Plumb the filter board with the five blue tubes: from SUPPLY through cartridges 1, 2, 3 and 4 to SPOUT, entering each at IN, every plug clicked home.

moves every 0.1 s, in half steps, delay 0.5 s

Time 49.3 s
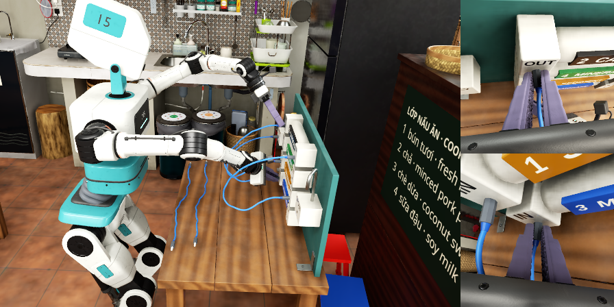C526 R556706612557558559500571430012e477629523 L556646612558579479500475403012e465604679

R517498496501502498500 L510500502
R514500497
R514500497501502498500 L510500502
hold
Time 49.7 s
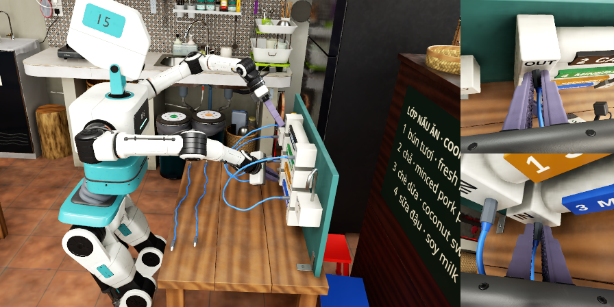C526 R556706612558558557500571429012e477630523 L556646612558579479500475403012e465604679

hold
R505500498500500500500 L502502501500500500500
R498502499499500502500 L496504500
R496502500 L496504500499500502500
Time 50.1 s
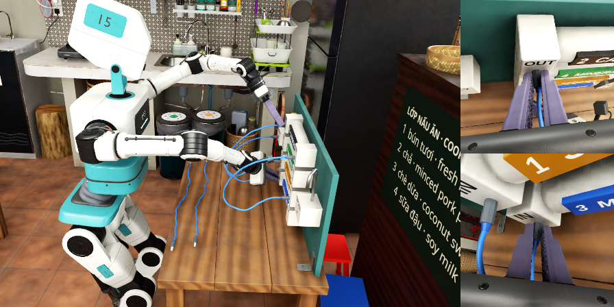C526 R556706612558558558500571429012e477630522 L556646612558579479500475403012e465604679

hold
hold
R496502500499498502516 L496504500501500503516
hold
R496502500
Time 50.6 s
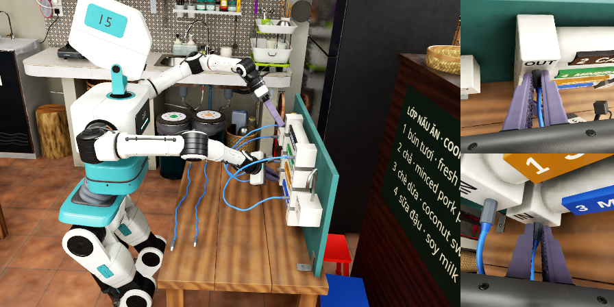C526 R556706612557558558500571429012e477630521 L556646612559578479499474403012e464604680

hold
hold
L498500499
hold
